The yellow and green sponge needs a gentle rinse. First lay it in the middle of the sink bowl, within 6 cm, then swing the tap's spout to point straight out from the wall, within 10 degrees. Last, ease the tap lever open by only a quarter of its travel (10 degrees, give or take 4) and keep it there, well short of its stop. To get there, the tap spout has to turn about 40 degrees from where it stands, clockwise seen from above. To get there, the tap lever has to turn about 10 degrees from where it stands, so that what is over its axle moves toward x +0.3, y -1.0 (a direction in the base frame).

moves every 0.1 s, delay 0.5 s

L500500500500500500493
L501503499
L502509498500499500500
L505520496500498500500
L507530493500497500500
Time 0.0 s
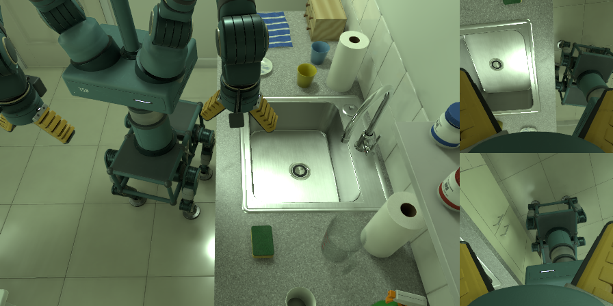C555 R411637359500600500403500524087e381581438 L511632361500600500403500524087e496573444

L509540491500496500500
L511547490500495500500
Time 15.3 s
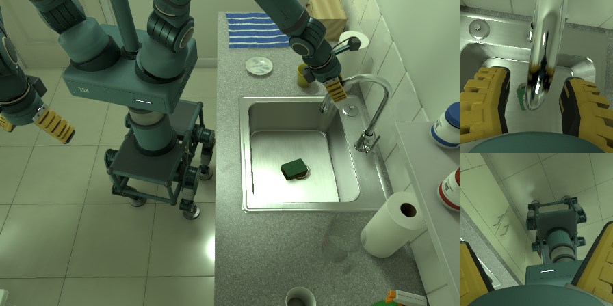C555 R411637359500600500403500524087e381581438 L580666421557582500500500400047e488573436

L520525461501490493500
L530529476501490493500
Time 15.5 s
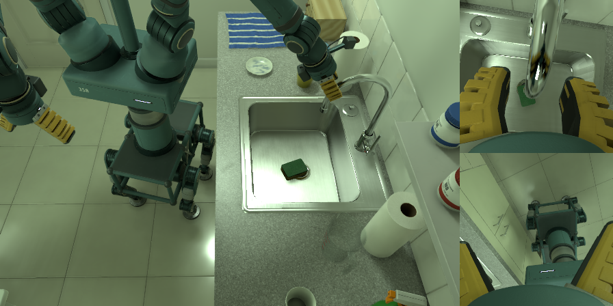C555 R411637359500600500403500524087e381581438 L575664420557582499499500400047e483571436

L537531490501491493500
L540531500501492494500
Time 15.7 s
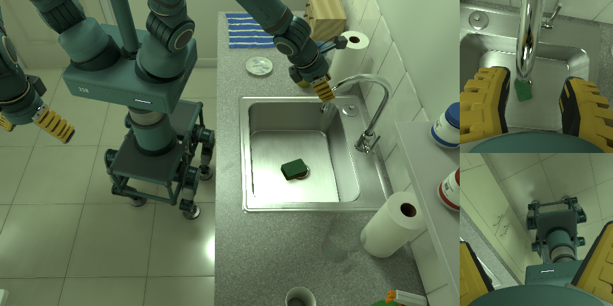C555 R410637359500600500403500524087e381581438 L570662415560580501502500400047e476573431

L541531504501492494500
L542530505501492493500
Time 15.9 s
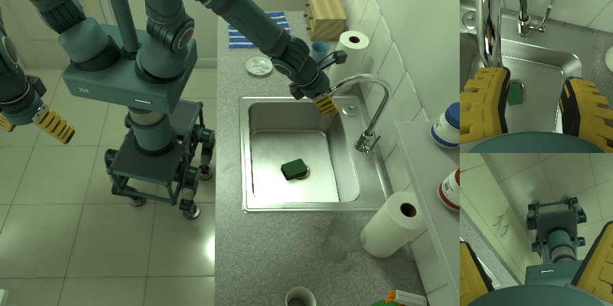C555 R411637359500600500403500524087e381581438 L572666405563577507510501400047e473580417

L542530506501493493500
L542530508500494494500
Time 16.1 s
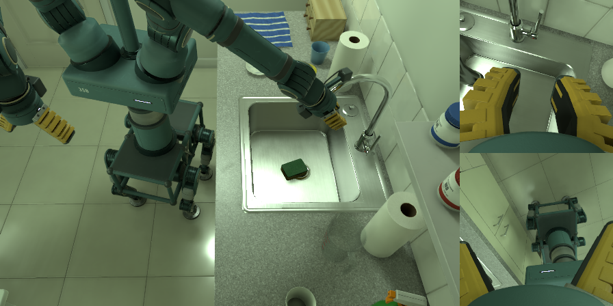C555 R410637359500600500403500524087e381581438 L578672399567573513518502402025e476591405

L540528509500495495500
L534523510500497497500
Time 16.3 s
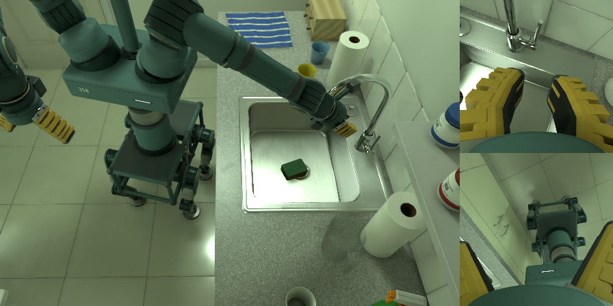C555 R411637359500600500403500524087e381581438 L587679399569570519524502403025e482601398

L527517509
L522511508
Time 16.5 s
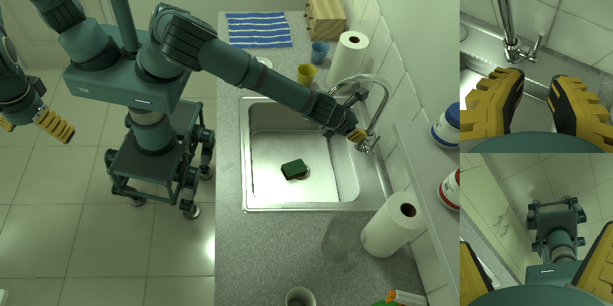C555 R411637359500600500403500524087e381581438 L596686400571567524531502405025e488612393

L520509508
L515506505
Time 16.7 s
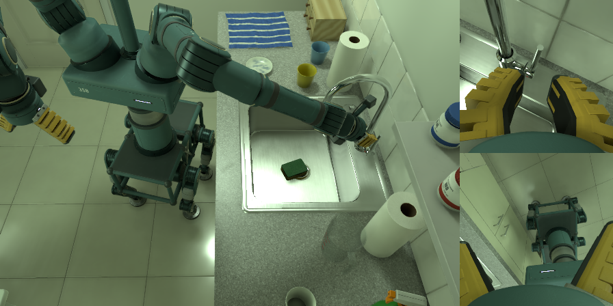C555 R411637359500600500403500524087e381581438 L605693402572564528535501406025e495623391

L510504504500500500475
L505502502
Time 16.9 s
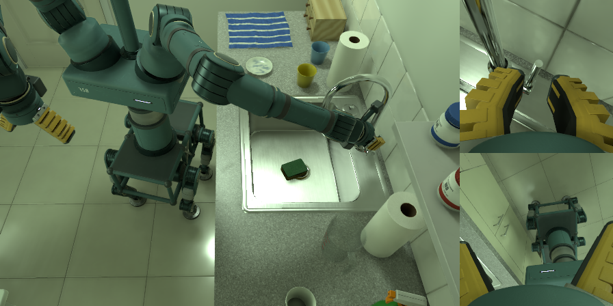C555 R411637359500600500403500524087e381581438 L613699404572562530538500408025e502631391

L503501501
hold
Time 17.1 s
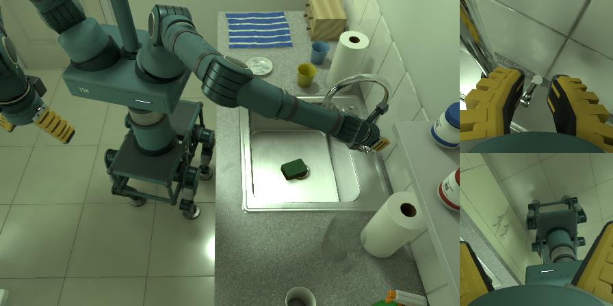C555 R411637359500600500403500524087e381581438 L618702406573562530538500408025e507634393

hold
hold
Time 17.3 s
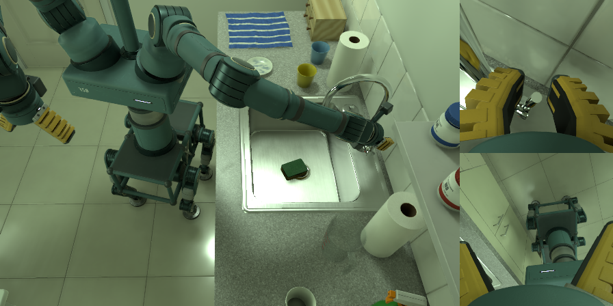C555 R411637359500600500403500524087e381581438 L621704407573562530538500408025e510636394

hold
hold
